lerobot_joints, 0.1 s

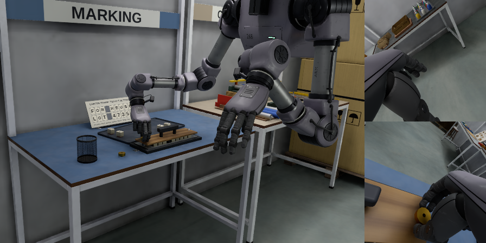R joints 0 33 93 69 -91 -87, 370 -364 53, 1 -1 -100, 0 100 -1, 31, tips 15 24 124, 23 70 126, 5 70 125, -11 40 66, -27 38 59. L joints -4 7 139 -10 -101 23, 380 330 260, 1 0 -100, -91 -42 -1, 96, tips 15 12 123, 26 -105 124, 5 -106 125, -16 -106 122, -40 -102 103. Torso joints 509. Base. Camera 812 952 501, -41 -87 -26, -91 41 5
{"right_j1.pos": 0.1, "right_j2.pos": 32.7, "right_j3.pos": 92.8, "right_j4.pos": 69.3, "right_j5.pos": -90.7, "right_j6.pos": -87.4, "right_grip.pos": 32, "right_thumb_x.pos": 15.0, "right_thumb_y.pos": 24.3, "right_thumb_z.pos": 123.8, "right_index_x.pos": 22.5, "right_index_y.pos": 70.0, "right_index_z.pos": 125.5, "right_middle_x.pos": 5.0, "right_middle_y.pos": 70.3, "right_middle_z.pos": 124.7, "right_ring_x.pos": -11.3, "right_ring_y.pos": 40.0, "right_ring_z.pos": 65.7, "right_little_x.pos": -27.0, "right_little_y.pos": 37.6, "right_little_z.pos": 59.4, "left_j1.pos": -4.3, "left_j2.pos": 7.0, "left_j3.pos": 139.2, "left_j4.pos": -9.6, "left_j5.pos": -101.0, "left_j6.pos": 22.9, "left_grip.pos": 100, "left_thumb_x.pos": 15.0, "left_thumb_y.pos": 12.0, "left_thumb_z.pos": 123.1, "left_index_x.pos": 25.9, "left_index_y.pos": -105.4, "left_index_z.pos": 124.4, "left_middle_x.pos": 5.0, "left_middle_y.pos": -106.2, "left_middle_z.pos": 125.3, "left_ring_x.pos": -16.1, "left_ring_y.pos": -106.3, "left_ring_z.pos": 121.7, "left_little_x.pos": -39.7, "left_little_y.pos": -102.0, "left_little_z.pos": 103.2, "t1.pos": 509.5, "forward.pos": 0.0, "left.pos": 0.0, "turn_left.pos": 0.0}

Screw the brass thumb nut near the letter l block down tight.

{"right_j1.pos": 7.3, "right_j2.pos": 27.8, "right_j3.pos": 86.4, "right_j4.pos": 63.4, "right_j5.pos": -105.8, "right_j6.pos": -104.1, "right_grip.pos": 23, "right_thumb_x.pos": 15.0, "right_thumb_y.pos": 29.3, "right_thumb_z.pos": 124.8, "right_index_x.pos": 21.5, "right_index_y.pos": 64.0, "right_index_z.pos": 125.5, "right_middle_x.pos": 5.0, "right_middle_y.pos": 64.3, "right_middle_z.pos": 125.7, "right_ring_x.pos": -11.5, "right_ring_y.pos": 40.1, "right_ring_z.pos": 65.3, "right_little_x.pos": -27.3, "right_little_y.pos": 37.5, "right_little_z.pos": 59.5, "left_j1.pos": -4.4, "left_j2.pos": 7.0, "left_j3.pos": 139.2, "left_j4.pos": -9.5, "left_j5.pos": -101.0, "left_j6.pos": 23.0, "left_grip.pos": 100, "left_thumb_x.pos": 15.0, "left_thumb_y.pos": 11.9, "left_thumb_z.pos": 123.1, "left_index_x.pos": 25.9, "left_index_y.pos": -105.4, "left_index_z.pos": 124.4, "left_middle_x.pos": 5.0, "left_middle_y.pos": -106.2, "left_middle_z.pos": 125.3, "left_ring_x.pos": -16.1, "left_ring_y.pos": -106.3, "left_ring_z.pos": 121.7, "left_little_x.pos": -39.7, "left_little_y.pos": -102.0, "left_little_z.pos": 103.2, "t1.pos": 509.5, "forward.pos": -0.1, "left.pos": -0.1, "turn_left.pos": 0.0}
